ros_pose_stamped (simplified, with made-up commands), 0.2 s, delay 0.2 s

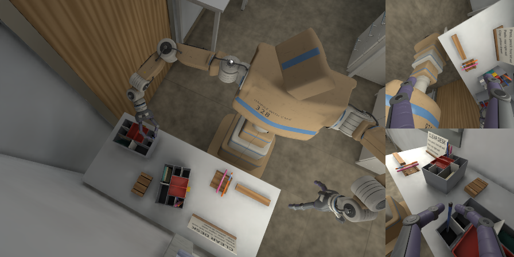R 399 -517 167, 54 59 -59, 74 -67 1, 18, tips 0 -18 146, 0 17 146. L 370 211 384, -9 -27 -96, 90 -43 3, 126, tips 0 75 146, 0 -74 147. Base. Camera 592 -175 1316, -27 -14 -95, -45 89 0
right_pose: {position: {x: 0.3989, y: -0.5173, z: 0.1672}, orientation: {x: -0.816, y: -0.364, z: -0.413, w: 0.178}}
right_gripper: {position: 0.0183}
right_thumb: {thumb_x: 0.0000, thumb_y: -0.0177, thumb_z: 0.1461}
right_index: {index_x: 0.0000, index_y: 0.0172, index_z: 0.1463}
left_pose: {position: {x: 0.3702, y: 0.2111, z: 0.3835}, orientation: {x: 0.838, y: 0.526, z: -0.112, w: 0.089}}
left_gripper: {position: 0.1261}
left_thumb: {thumb_x: 0.0000, thumb_y: 0.0746, thumb_z: 0.1460}
left_index: {index_x: 0.0000, index_y: -0.0740, index_z: 0.1466}
base: {forward: 0.0000, left: 0.0000, turn_left: 0.000}

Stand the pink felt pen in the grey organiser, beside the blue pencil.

right_pose: {position: {x: 0.3876, y: -0.5272, z: 0.1830}, orientation: {x: -0.814, y: -0.373, z: -0.413, w: 0.169}}
right_gripper: {position: 0.0222}
right_thumb: {thumb_x: 0.0000, thumb_y: -0.0197, thumb_z: 0.1461}
right_index: {index_x: 0.0000, index_y: 0.0192, index_z: 0.1463}
left_pose: {position: {x: 0.3703, y: 0.2109, z: 0.3835}, orientation: {x: 0.838, y: 0.526, z: -0.112, w: 0.089}}
base: {forward: 0.0000, left: 0.0001, turn_left: 0.000}
